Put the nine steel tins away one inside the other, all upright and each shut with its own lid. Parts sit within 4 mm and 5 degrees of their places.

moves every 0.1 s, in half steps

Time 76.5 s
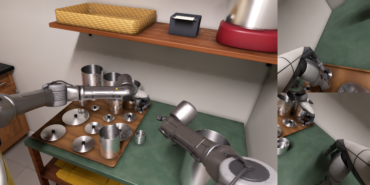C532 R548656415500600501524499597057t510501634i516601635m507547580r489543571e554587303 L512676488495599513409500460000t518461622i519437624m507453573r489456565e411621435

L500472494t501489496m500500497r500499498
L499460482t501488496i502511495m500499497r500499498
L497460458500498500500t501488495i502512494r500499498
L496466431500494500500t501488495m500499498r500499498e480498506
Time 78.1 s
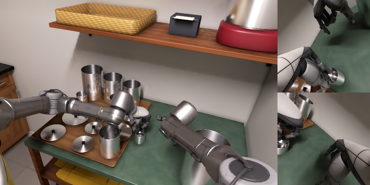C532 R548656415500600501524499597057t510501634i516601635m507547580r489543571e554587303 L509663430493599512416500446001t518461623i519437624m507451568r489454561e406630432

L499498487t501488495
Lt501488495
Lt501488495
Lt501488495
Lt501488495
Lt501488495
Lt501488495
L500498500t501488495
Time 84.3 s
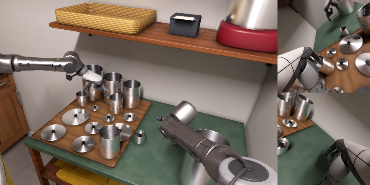C532 R548656415500600501524499597057t510501634i516601635m507547580r489543571e554587303 L447648481502599516400502503053t511497634i516402635m507453580r489456571e346587432

L413522566501522501500
L416526563503522503500
L420528559503522503500
L432524550501520501500
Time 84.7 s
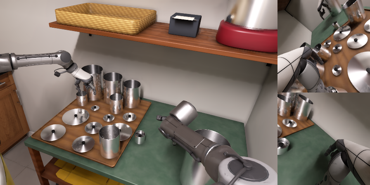C532 R548656415500600501524499597057t510501634i516601635m507547580r489543571e554587303 L430654495504599517402501519053t511497634i516402635m507453580r489456571e344590431

L443518542501516501500
L462512529501512504500
L476506518
L487502507501502501500e514504509
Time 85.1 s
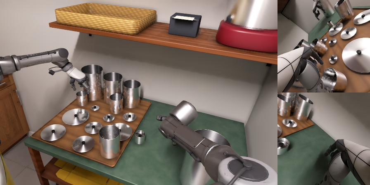C532 R548656415500600501524499597057t510501634i516601635m507547580r489543571e554587303 L421657503505599516404500528053t511497634i516402635m507453580r489456571e347594433

Re496492510
hold
R500496497500500500500
R499502496
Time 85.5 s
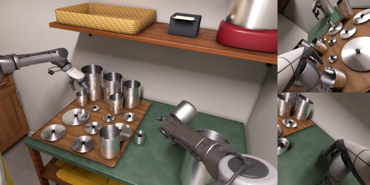C532 R548656415500600501524499597057t510501634i516601635m507547580r489543571e554585304 L420657503505598517404500528053t511497634i516402635m507453580r489456571e347593433

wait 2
L501496496
hold
L500496494
hold
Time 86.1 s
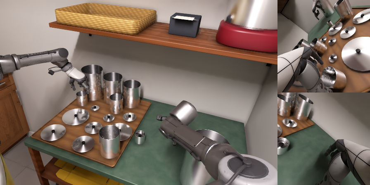C532 R548656415500600500524499597057t510501634i516601635m507547580r489543571e554585304 L420657503505598517404500528053t511497634i516402635m507453580r489456571e347593433

hold
L500496497
L500502497
L500514497
L500522497
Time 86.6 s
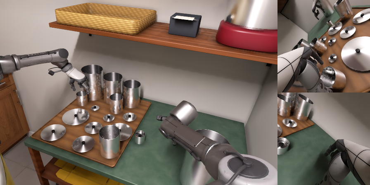C532 R548656415500600500524499597057t510501634i516601635m507547580r489543571e554585304 L421658503505598517404500528053t511497634i516402635m507453580r489456571e347593433

L499524499
L499520499
L500516497
L500510497
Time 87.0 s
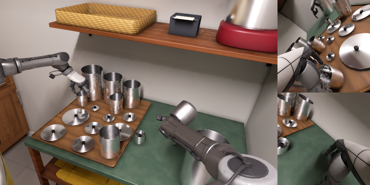C532 R548656415500600500524499597057t510501634i516601635m507547580r489543571e554585304 L421663503505598517404500528053t511497634i516402635m507453580r489456571e348596433

hold
hold
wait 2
Lt500497500i500503500
Lt501494498i500507497
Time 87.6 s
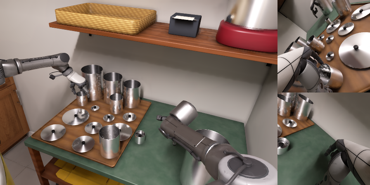C532 R548656415500600500524499597057t510501634i516601635m507547580r489543571e554585304 L421664503505598517404500528052t511496634i516403635m507453580r489456571e348597433

Lt501494498
Lt501494496i500506495
Lt501495495i500505495
Lt501496495i500504495
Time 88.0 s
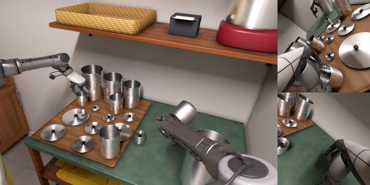C532 R548656415500600500524499597057t510501634i516601635m507547580r489543571e554585304 L421664503505598517404500528040t513488629i516411629m507453580r489456571e348597433

Lt500496500i500503501
Lt500491502i501510502m500500498r500500498
Lt500483501i502517500m500500496r500500497
Lt501481498i503519497r500500497
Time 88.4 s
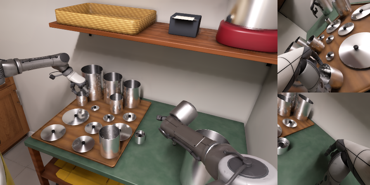C532 R548656415500600500524499597057t510501634i516601635m507547580r489543571e554585304 L421664503505598517404500528038t513487630i516413630m507453578r489456569e348597433

Lt501480496i502518495m500500497r500500497
Lt501481496m500500497r500500497
Lt501481496m500500497r500500497
Lt501481496m500500497r500499497
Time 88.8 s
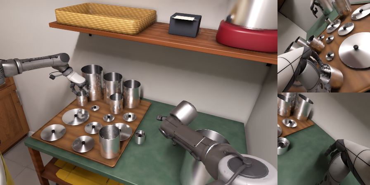C532 R548656415500600500524500597057t510501634i516601635m507547580r489543571e554585304 L421664503505598517404500528037t513487630i516413629m507453574r489456565e348597433

Lt501480497i502517497m500500497r500499497
L499492496t501481497m500500497r500499497
L501478496t501481497m500500497
L504462493t501481497m500499498r500499498
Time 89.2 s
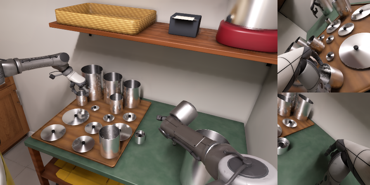C532 R548656415500600500524500597057t510501634i516601635m507547580r489543571e554585304 L421663503505598517404500528037t513487629i517413629m507453570r489455562e348596433

L521456479t501481497m500499498
L544458462t501481497m500499499r500498499
L564460448t501481497m500499499
L577460438t501481497
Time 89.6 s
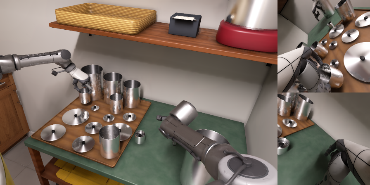C532 R548656415500600500524500597057t510501634i516601635m507547580r489543571e554585304 L429655497505598517404500527038t513487629i517413629m507452568r489453560e347592433

L581460431t501481497
L580462430t501481497
L577462424t501481497
L571464421499496499500t501481497
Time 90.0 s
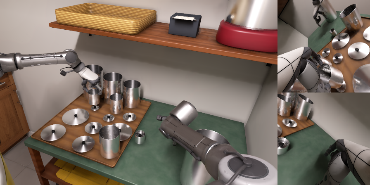C532 R548656415500600500524500597057t510501634i516601635m507547580r489543571e554585304 L445647483504598517404499527038t513487629i517413629m507451568r489453560e348589433

L564466420500492500500t501481497
L554470424500488500500t501481497
L543474435500488497500t501481497e511492506
L533480448500490497500t501481497
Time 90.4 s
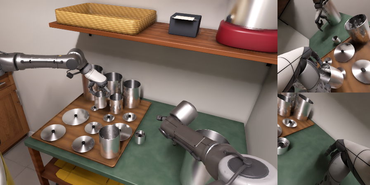C532 R548656415500600500524500597057t510501634i516601635m507547580r489543571e554585304 L457641468503598517402499520038t513487629i517413629m507451568r489453560e350587434

L523484458499494499500t501481497
L520486463499494499500t501481497
L527482451500492500500t501481497
L539478434500488500500t501481497
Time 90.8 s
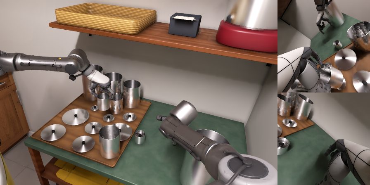C532 R548656415500600500524500597057t510501634i516601635m507547580r489543571e554586304 L462639459502599517401500514038t513487629i517413629m507451568r489453560e351587435

L550474417501486499500t501481497
L557474410501486499500t501481497
L561474408499488499500t501481497
L563474410499490499500t501481497
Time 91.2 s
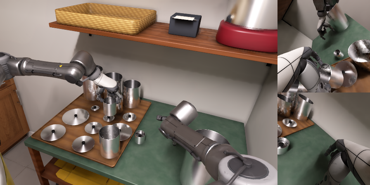C532 R548656415500600500524499597057t510501634i516601635m507547580r489543571e554586304 L473634442501598517400500505038t513487629i517413629m507451568r489453560e360592438

L566476410500492500500t501481497
L566476410500494500500t501481497
L567480409500494500500t501481497
L567486409500494500500t501481497
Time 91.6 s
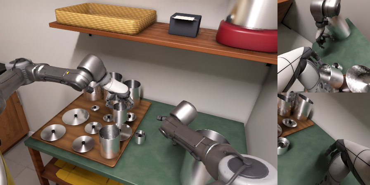C532 R548656415500600500524500597057t510501634i516601635m507547580r489543571e554585304 L487629424500599517400500499038t513487629i517413629m507451568r489453560e380599442

L566498410500492500500t502481497
L563514413500492500500t502481497
L554544427501492499500t502481497
L539574445501492499500t502481497
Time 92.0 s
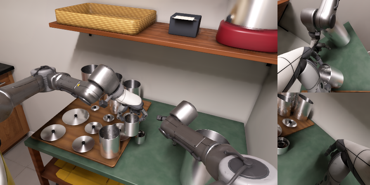C532 R548656415500600500524499597057t510501634i516601635m507547580r489543571e554585304 L500633407498598517400500493038t513487629i517413629m507451568r489453560e402607441

L519594468500492500500t502481497
L504602484500492500500t502481497
L500596494501492499500t502481497
L499584496501494499500t502481497e489552480
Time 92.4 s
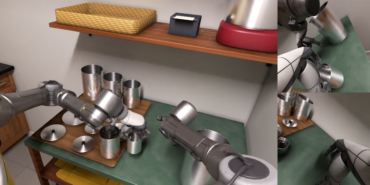C532 R548656415500600500524499597057t510501634i516601635m507547580r489543571e554585304 L503653402497598517401500487038t513487629i517413629m507451568r489453560e405622436

L499566496t502481497e489536486
L499548496t502481497
L499530499t502481497
L499518499t502481497
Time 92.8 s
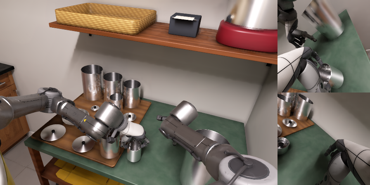C532 R548656415500600500524499597057t510501634i516601635m507547580r489543571e554585304 L503664402497598517401500486038t513487629i517413629m507451568r489453560e403628433

L499508499t502481497
Lt502481497
hold
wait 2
L499498499500498500500t502486499i501513498
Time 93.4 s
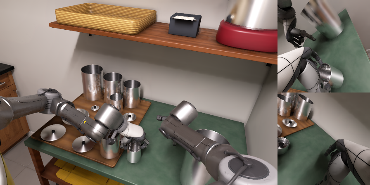C532 R548656415500600500524499597057t510501634i516601635m507547580r489543571e554586304 L503666402497598518401500485038t513487629i517413629m507451568r489453560e402629433

Lt500495500i500505500
Lt500500501i500500501
Lt500500501i500499501
L500500497t500500501i500499501
Lt500500502i500499502
